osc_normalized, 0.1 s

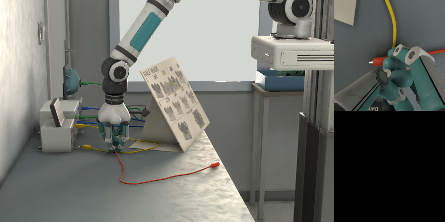R 654 147 21, 3 -10 -99, 82 58 -3, 21, tips 0 32 91, 12 -6 147, 5 12 147, 7 -8 129, 18 4 106. Base. Camera 616 1827 515, -8 -97 -22, -100 8 1

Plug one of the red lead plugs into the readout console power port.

[0.006, -0.001, 0.025, 0.000, 0.000, 0.000, 0.72, 0.000, 0.000, 0.000, 0.000, 0.000, 0.000, 0.000, 0.000, 0.000, 0.000, 0.000, 0.000, 0.000, 0.000, 0.000, 0.000, 0.000, 0.000]
